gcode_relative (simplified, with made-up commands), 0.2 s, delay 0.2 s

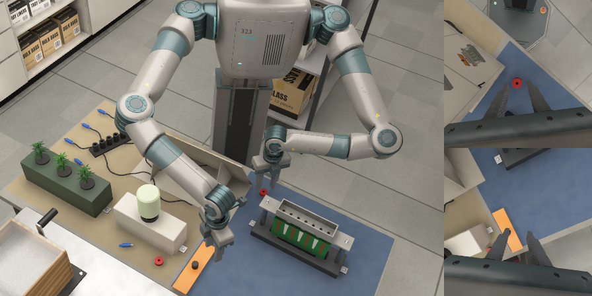R 705 -166 140, -1 1 -100, 91 41 -1, 46. L 391 43 46, -1 0 -100, -27 96 1, 46. Base. Camera 1429 -275 1414, -66 9 -74, 6 100 7

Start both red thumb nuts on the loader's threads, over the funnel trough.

T1 G91 G1 X-5.0 Y-42.2 Z-21.3 A0.5 B0.3 C7.6 S45.5
